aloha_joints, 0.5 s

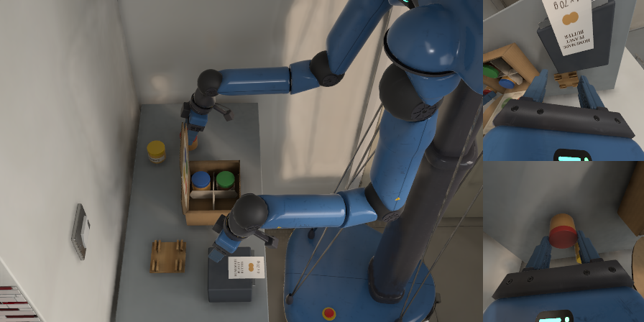R joints -9 11 79 0 -70 2, 579 -141 54, 35 5 -94, -12 99 0, 51. L joints 18 -9 117 13 -92 -38, 427 276 133, 32 -13 -94, 38 92 0, 59. Torso joints 783. Base. Camera 317 959 1370, 5 -61 -79, -100 -9 0
[0.314, -0.166, 2.040, 0.225, -1.602, -0.667, 0.63, -0.152, 0.200, 1.376, -0.008, -1.220, 0.029, 0.55, 0.783, 0.000, 0.000, 0.000]

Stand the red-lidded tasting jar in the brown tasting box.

[0.316, -0.168, 2.043, 0.226, -1.602, -0.669, 0.63, -0.180, 0.158, 1.549, -0.018, -1.351, 0.057, 0.46, 0.783, 0.000, 0.000, 0.000]
